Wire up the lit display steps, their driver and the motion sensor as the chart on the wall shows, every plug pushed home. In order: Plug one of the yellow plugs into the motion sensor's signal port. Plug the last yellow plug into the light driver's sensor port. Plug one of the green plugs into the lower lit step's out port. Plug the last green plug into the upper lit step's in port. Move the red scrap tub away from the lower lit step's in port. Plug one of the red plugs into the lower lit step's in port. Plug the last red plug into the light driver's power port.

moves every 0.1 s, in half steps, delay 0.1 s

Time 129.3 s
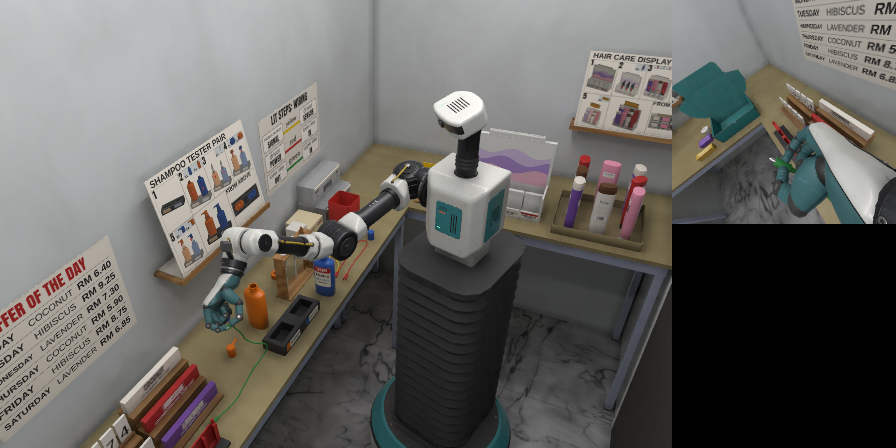C535 R421735480541558430409530471000t518536606i519556608m506545562r490543555l478542551e488733563

R469380507485508512500i501492496
R479392506485508512500
R487408505487508511500
R493422505488506509500
R498434505490506508500
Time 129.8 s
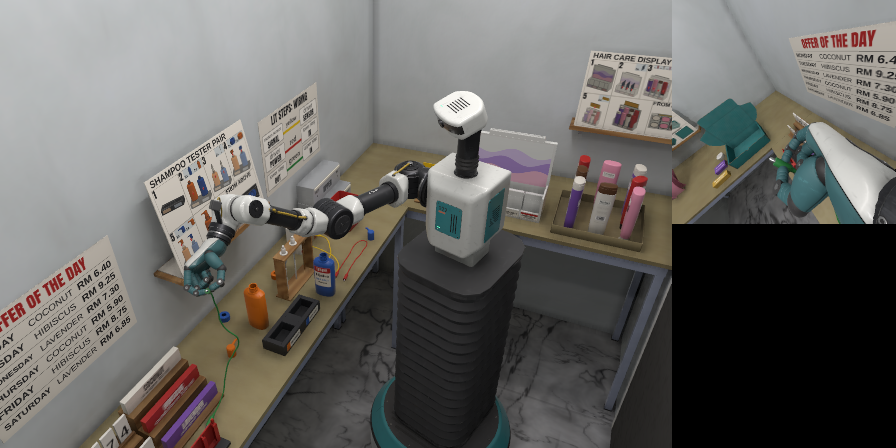C535 R414708481532552421405519474000t518536606i519556608m506545562r490543555l478543550e485715564

R501446504492504507500
R503452503492504507500
R505456502493504505500
R505454502493504505500
R505454502493502505500
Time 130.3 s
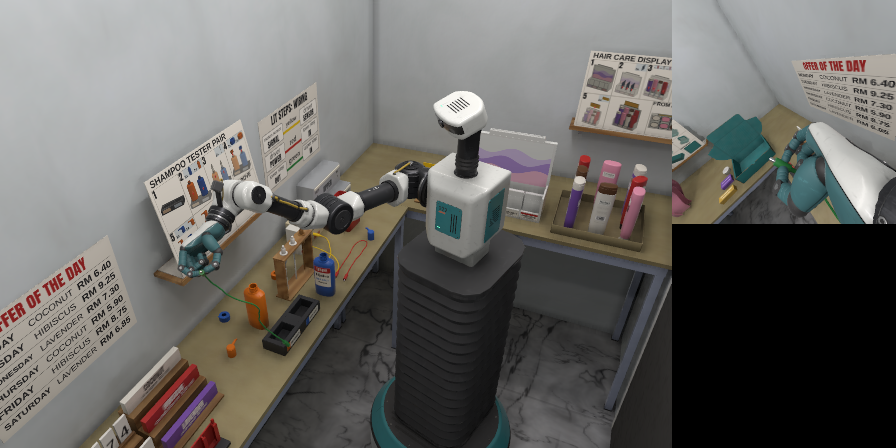C535 R413696481527548417404512476000t518536606i519556608m506545562r490543555l478543550e485711564

R505456502493502505500
R505456502493502505500
R505452502494502507500
R507450502494502507500
R508448504491504505500
